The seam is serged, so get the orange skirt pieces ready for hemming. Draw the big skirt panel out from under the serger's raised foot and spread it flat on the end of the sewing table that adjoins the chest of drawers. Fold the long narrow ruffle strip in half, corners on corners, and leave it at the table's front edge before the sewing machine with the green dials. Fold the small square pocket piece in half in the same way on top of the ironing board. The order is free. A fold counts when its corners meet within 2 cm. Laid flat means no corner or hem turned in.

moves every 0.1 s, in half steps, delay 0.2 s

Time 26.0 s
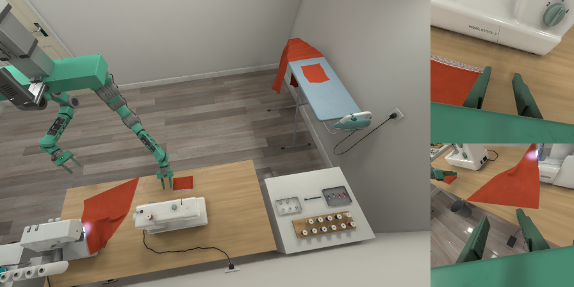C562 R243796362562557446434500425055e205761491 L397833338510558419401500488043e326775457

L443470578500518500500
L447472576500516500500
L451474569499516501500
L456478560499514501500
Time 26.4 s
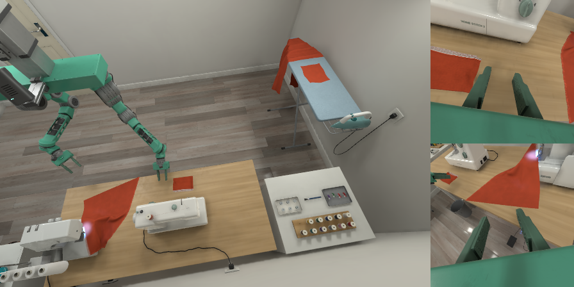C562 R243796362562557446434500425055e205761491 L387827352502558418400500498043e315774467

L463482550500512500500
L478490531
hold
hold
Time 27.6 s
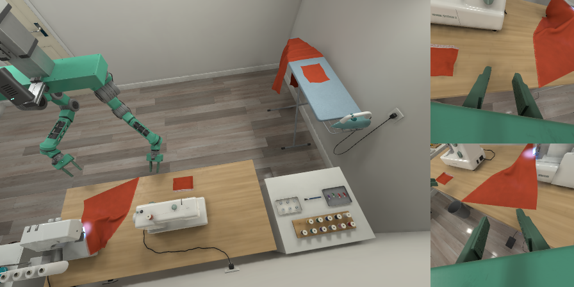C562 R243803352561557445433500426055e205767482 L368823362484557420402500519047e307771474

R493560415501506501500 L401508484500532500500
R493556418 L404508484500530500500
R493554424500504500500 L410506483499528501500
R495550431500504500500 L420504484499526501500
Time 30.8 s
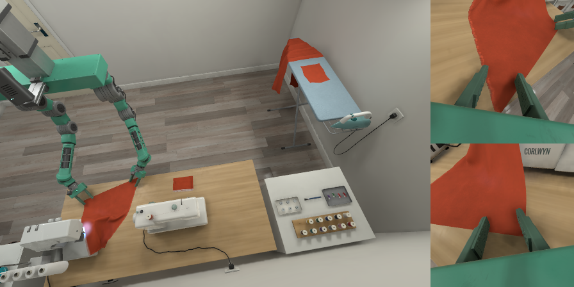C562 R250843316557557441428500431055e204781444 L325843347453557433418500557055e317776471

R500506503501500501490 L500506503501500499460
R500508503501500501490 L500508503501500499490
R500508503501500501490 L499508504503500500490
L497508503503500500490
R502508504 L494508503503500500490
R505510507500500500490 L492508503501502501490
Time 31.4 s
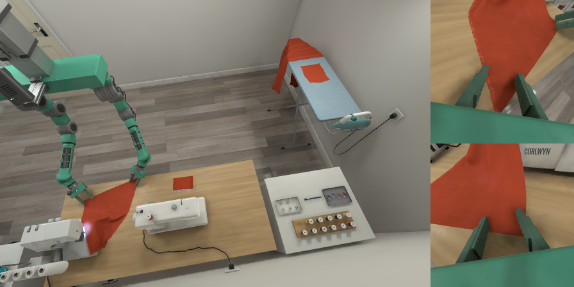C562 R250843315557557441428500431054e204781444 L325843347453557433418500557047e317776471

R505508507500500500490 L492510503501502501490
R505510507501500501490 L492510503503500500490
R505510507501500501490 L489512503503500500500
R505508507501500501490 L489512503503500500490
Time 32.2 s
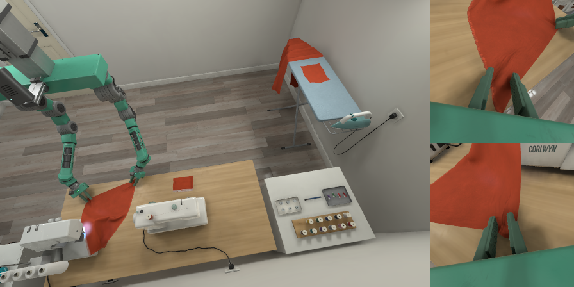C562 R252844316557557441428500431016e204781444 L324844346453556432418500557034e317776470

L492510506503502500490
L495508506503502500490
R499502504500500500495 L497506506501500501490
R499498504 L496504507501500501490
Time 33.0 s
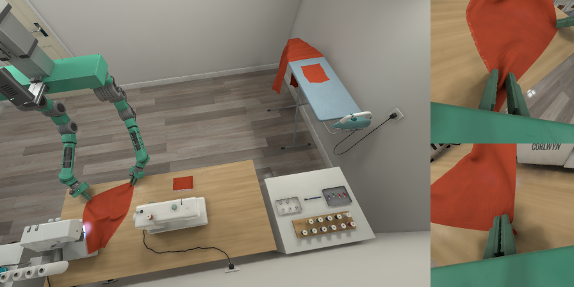C562 R253844317557557441428500431002e204781445 L322844347453557433418500557014e317776471

R492442541500498500500 L488442535500500500493
R491438554500496500500 L490440544500502500500
R492434571500494500500 L494434554500502500495
R494434584500492497500 L498432562499504501500e466480553
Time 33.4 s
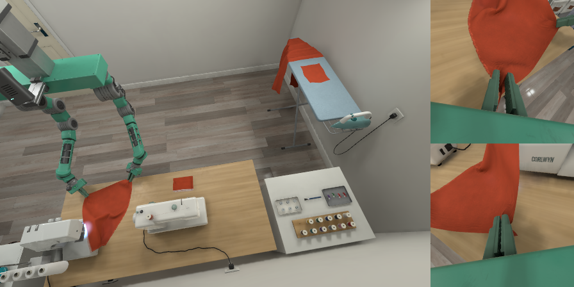C562 R251835323557557441428500430002e203779452 L319835351453558433418500557010e314773478

R496434591500490497500 L499434567
R496436594500490497500 L502436566497504503500
R499432594499490499500 L504434568497504503490
R499436594499490499500 L505436566
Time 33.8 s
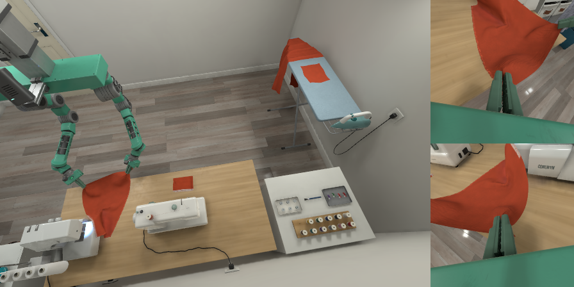C562 R250821340560557444432501427002e202774471 L319821365452557434419500559002e306766491

R499432588497488497500 L503432562499504501500
R497426581498488496500 L504426552497504503500
R500412562497488494500 L507412534496506504500
R502402540497490494500e508478526 L508402512496506504500e484528488
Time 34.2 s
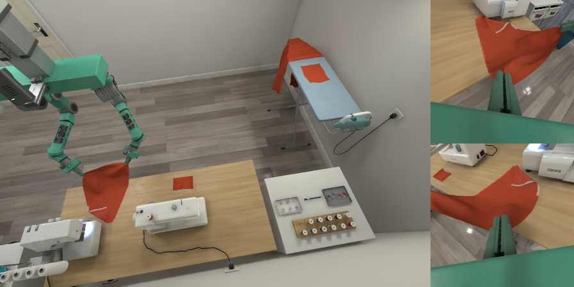C562 R249808358564556447437500423002e201764487 L320808377450556434420500560002e296762496

R506396505495490493500 L508398483494504503500
R506398478495492493500 L508398456493504505500
R508400459494494492500 L508400440493504507500
R507404450495494493500 L511402434493502507500
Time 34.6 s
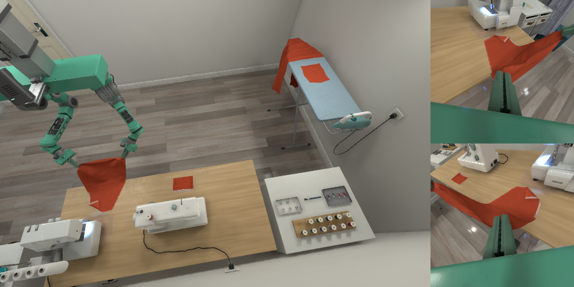C562 R249792365569553450441501419002e203761491 L321792380448553433422500562002e294765495

R508408443495496493500 L511408431493500505500
R508408437495496493500 L510410429493500505500
R510414429495498493500 L512414424493500505500
R512416424495498493500 L511416422493500505500
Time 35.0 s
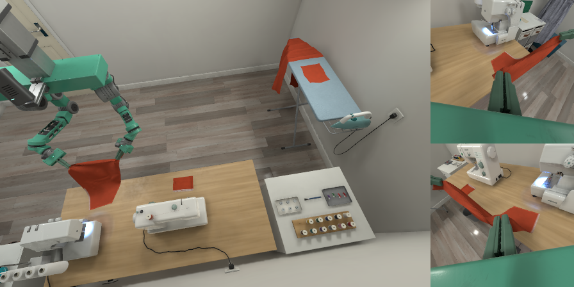C562 R251771354573547451444501417002e204767474 L323771366444548432423500563002e308771481

R511418422495500493500 L511418419493500505500
R511418419495500493500 L511418419493500505500
R511422419494502495500 L513420420493500505500e553496408
R511424422496502496500 L511424422
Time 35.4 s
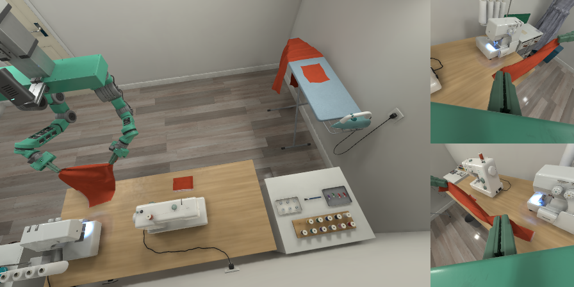C562 R253755340576543451445501416002e204769453 L325755351442543430423500564002e319771465

R512428427497500494500 L510428426496500504500
R509434436497500494500 L509436436496498504500
R506460460 L506462460
R501484484 L503484484
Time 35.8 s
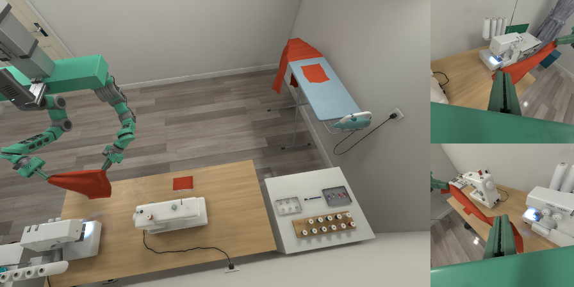C562 R255742327577539450445501416002e204767438 L327742338441540430423500564002e327769451

hold
R499502501
hold
hold
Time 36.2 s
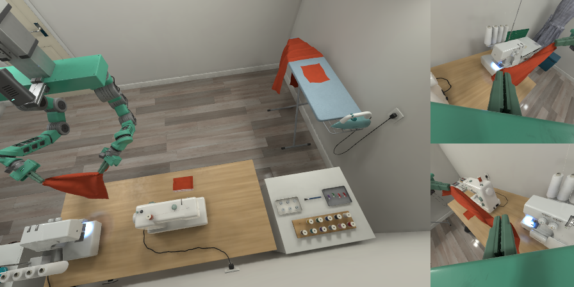C562 R256737321577538449445501417002e205765432 L328737333441538429423500563002e329767446

hold
hold
L500502500
hold
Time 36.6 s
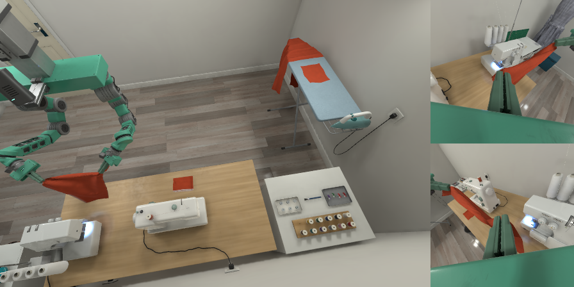C562 R256737321577538449445501417002e205765432 L328737333441538429423500563002e329767446

hold
hold
hold
R502482486499500499500 L505480486496500502500
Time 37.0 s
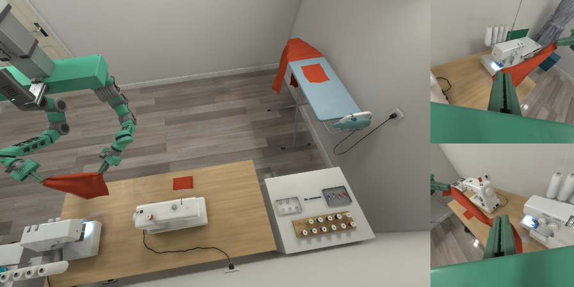C562 R256737321577538449445501417002e205765432 L328737333441538429423500563002e329768446

R504466471497500497500 L508462473
R504466471 L508464473496502502500
L504482487
hold
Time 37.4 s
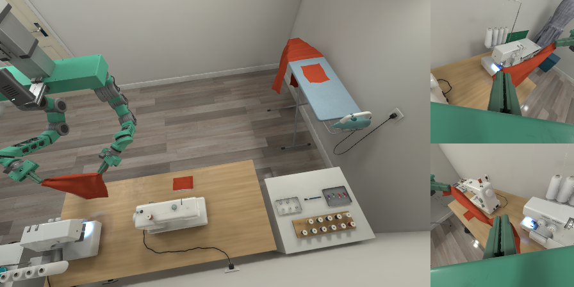C562 R256734319578537449445500416002e205764429 L328734330441536428423500563002e330766444

L500500503
hold
hold
hold
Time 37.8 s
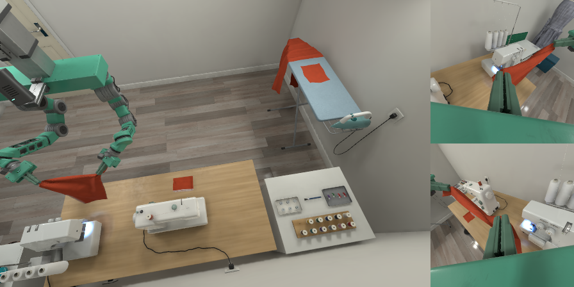C562 R256732318578536449445500417002e205764427 L329732329440536428423500564002e331765442

hold
B500502500
B500506500
B500512500
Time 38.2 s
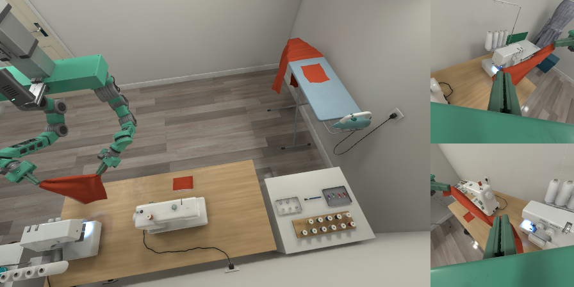C562 R256732317578536449445500417002e205764427 L329732329440536428423500564002e332765442

B500518500
B500524500
B500529500
B500534500
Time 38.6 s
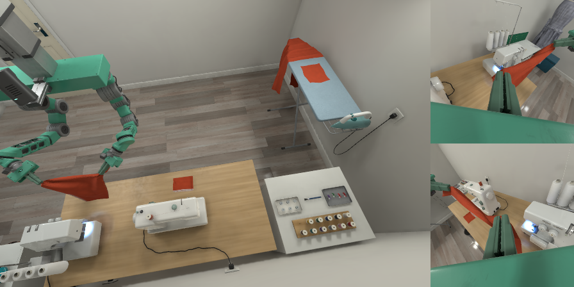C562 R262732318578536449445500417002e212764428 L334732329440536428423500564002e338765443

B500539500
B500544500
B500549500
B500554500
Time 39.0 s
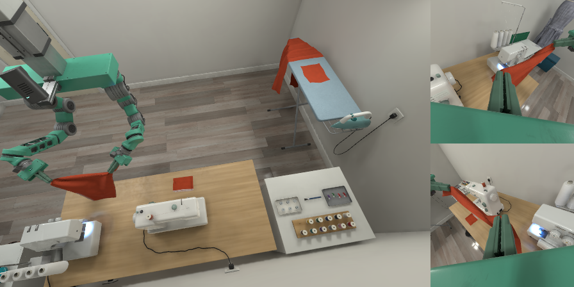C562 R276732320578536449445500417002e227764431 L349732332440536428423500564002e354765445

B500558500
B500561500
B500565500
B500568500
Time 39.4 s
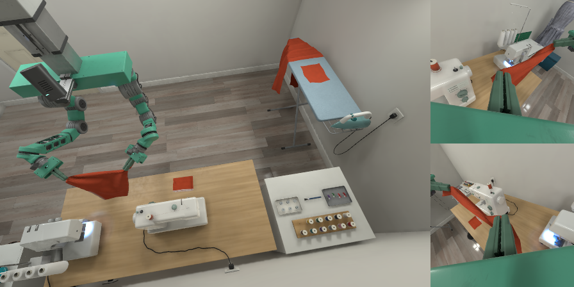C562 R298732324578536449445500417002e250764434 L371732335440536428423500564002e377765449

B500570500
B500573500
B500576500
B500577500
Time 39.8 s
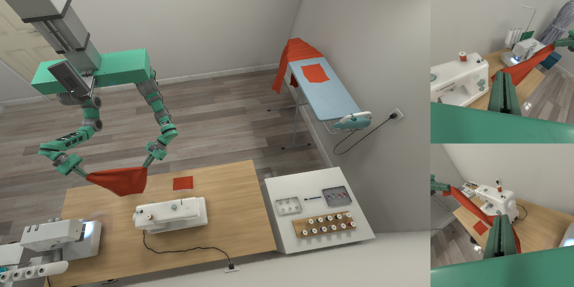C562 R326732328578536449445500417002e279764438 L399732339440536428423500564002e405765453

B500578501
B500578501
B500579500
B500578500
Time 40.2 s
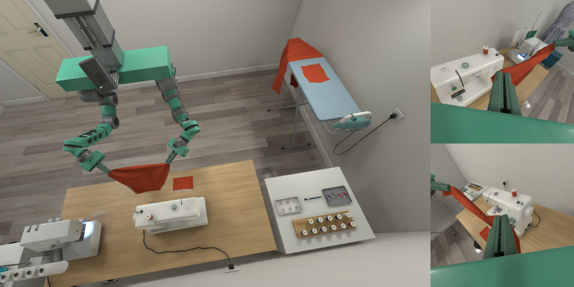C562 R354732332578536449445500417002e302764442 L427732343440536428423500564002e429765457

B500577500
B500575500
B500575500
B500573500
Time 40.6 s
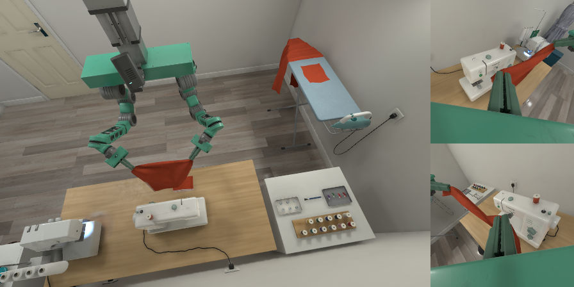C562 R390732338578536449445500416002e342764448 L463732349440536428423500564002e469765463

B500572500
B500569500
B500566500
B500562500
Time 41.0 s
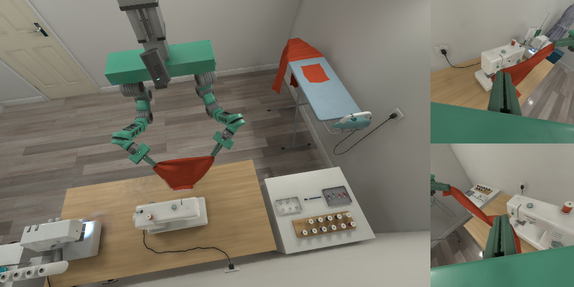C562 R416732342578536449445500416002e364764451 L489732353440536428423500564002e491765466

B499558500
B499554500
B500549500
B500545500
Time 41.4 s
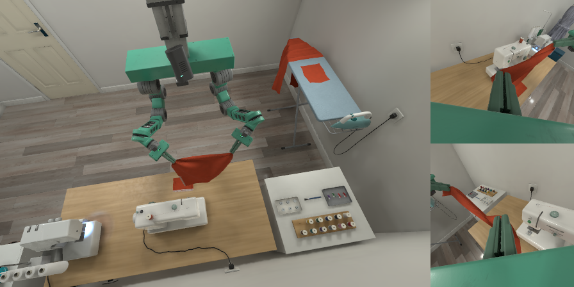C562 R445732346578536449445500416002e396764456 L518732358440536428423500564002e522765471

B500541500
B500535500
B500530500
B500524500
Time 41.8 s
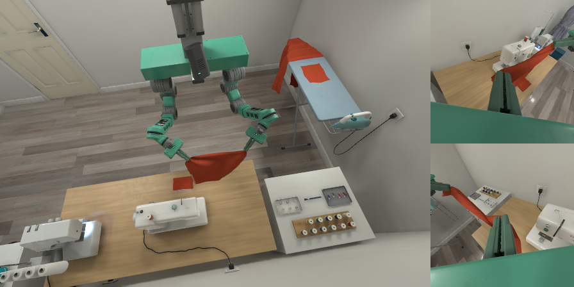C562 R461732349578536449445500416002e409764458 L534732360440536428423500564002e536765473

B500519500
B500513500
B500508500
B502504500
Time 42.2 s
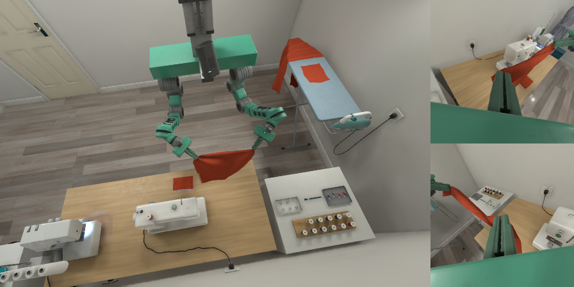C562 R472732351578536449445500416002e421764460 L545732362440536428423500564002e548765475

B506508500
B513518500
B521530500
B527540500
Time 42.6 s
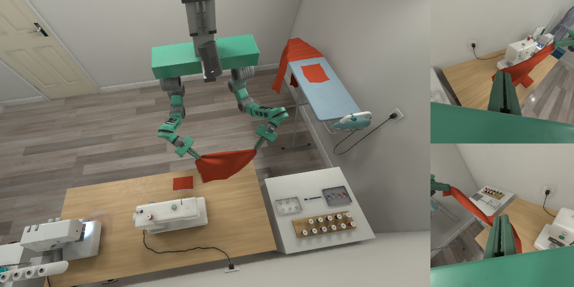C562 R475732350578536449445500416002e425764458 L547732361440536428423500564002e552765473

B532547500
B536551500
B539554500
B540555500
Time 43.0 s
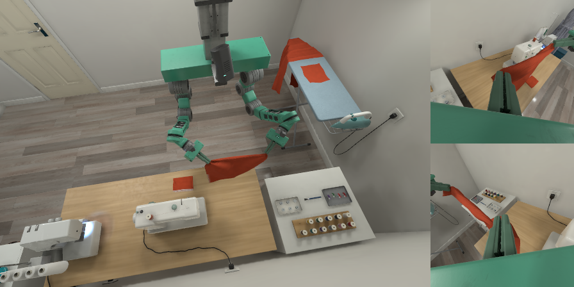C562 R493732341578536449445500416002e445764449 L566732352440536428423500564002e571765464

B538553500
B535550500
B530544500
B525536500
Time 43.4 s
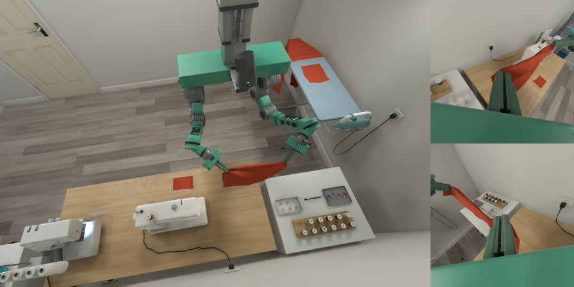C562 R518732328578536449445500416002e469764437 L591732339440536428423500564002e596765451

B519526500
B511516500
hold
L497502503500498500500
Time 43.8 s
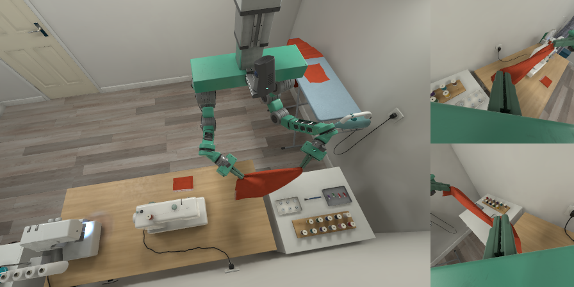C562 R534732320578536449445500416002e482764430 L606732332440536428423500564002e609765445

hold
hold
hold
hold
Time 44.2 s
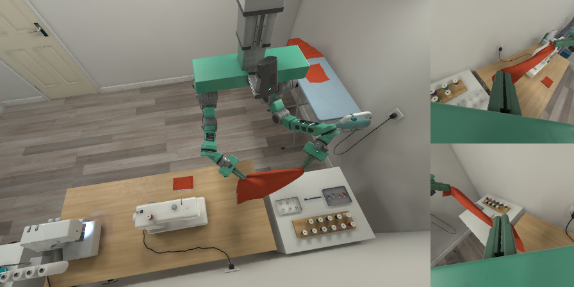C562 R534732321578536449445500416002e482764430 L606732332441536428423500563002e609766445

hold
hold
hold
hold
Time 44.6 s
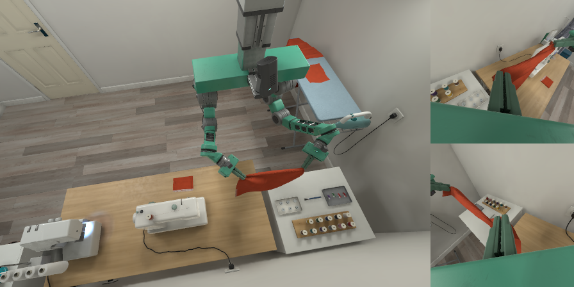C562 R534732321578536449445500416002e482764430 L606732332441536428423500563002e609766445

R493500481500502500500 L493500483
R485500460500506500500 L485500465
R478498437500510500500 L477500445
R475498429500512500500 L474500436
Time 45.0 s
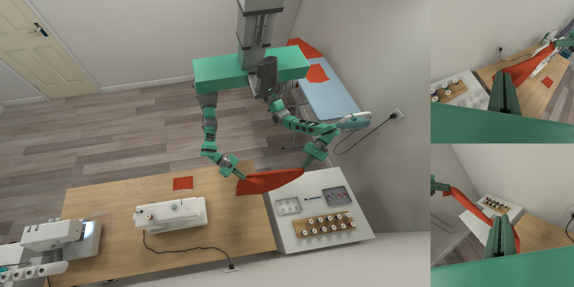C562 R533732319578536448444500417002e482763428 L606732330441536428423500563002e609765443

R472500418500512500500 L469500427
R468500407500514500500 L465500420
R465500398499516501500 L463498413501500499500
R463498397499516501500 L464500411
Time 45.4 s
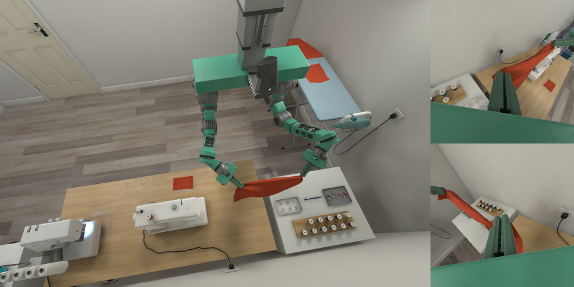C562 R529732304574536443439501421002e482760418 L601732318441536428423500564002e610762434

R463500397500516500500 L464498411
R463498397500516500500 L463502410500498500500
R462500399501518501500 L461500411
R462500399500518503500 L463500410
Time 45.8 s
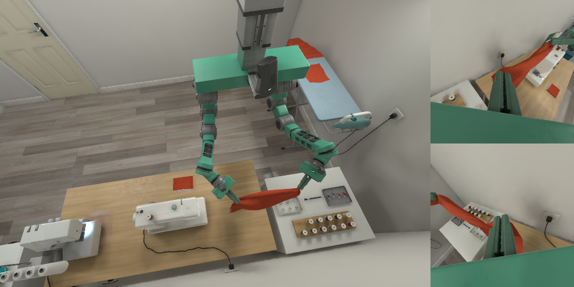C562 R522732285568537436431501427002e481754406 L593732300441537429423500564002e609756423

R467500403499516501500 L466498415
R467500408499516501500 L467500420
R470500419500514500500 L472502429
R475500429500512500500 L476502438501500499500
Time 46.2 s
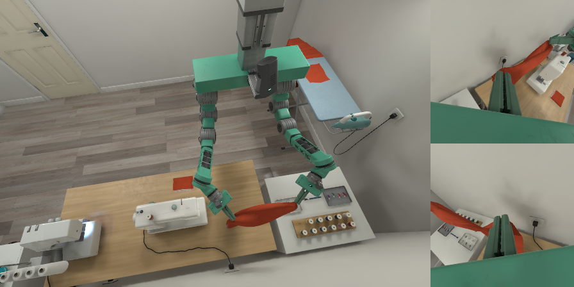C562 R516732268561537430425500434002e480749397 L587732285441537428423500564002e608751414

R480502442500510500500 L480500450
R485502457500508500500 L484500461
R490500475 L492502479500498500500
hold
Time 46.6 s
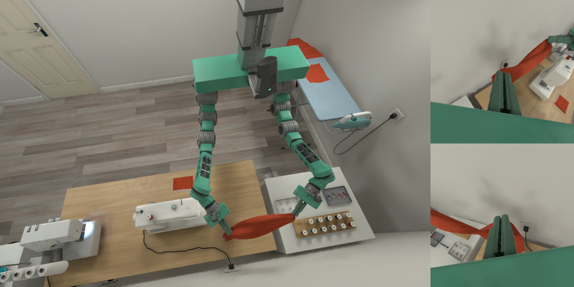C562 R511732253556538426420500440002e479742389 L582732273441538429423500564002e607744405

L500500500
hold
hold
hold
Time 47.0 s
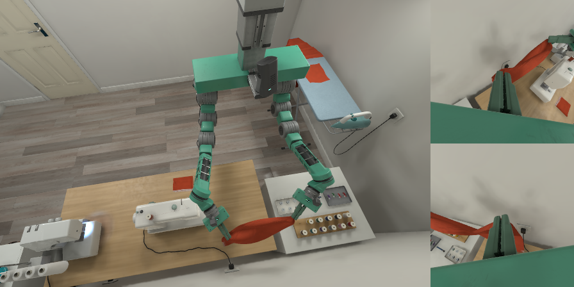C562 R510732250554538425419500442002e479740387 L581732270441537428423500563002e606742403

hold
L499500501
hold
hold
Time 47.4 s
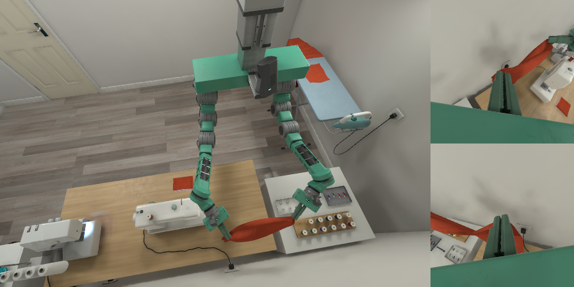C562 R510732250554538425419500442002e479740387 L581732270441538428423500563002e606742403

hold
hold
R498522511500500503500 L496520510501500499500
R493544523500500506500 L493542523504500498500
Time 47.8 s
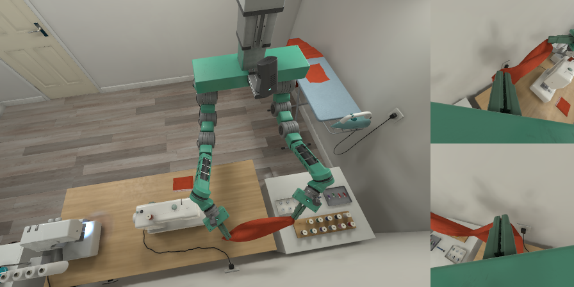C562 R510732250554538425419500442002e479740387 L581732270441538428423500563002e606742403

R489566539502500507500 L488566537504502498500
R484572548502500507500 L485572546504502498500
R482576556500500508500e499564555 L482574553503502497500e494534530
R479580562500502508500e498542536 L479576562504502496500e489562554
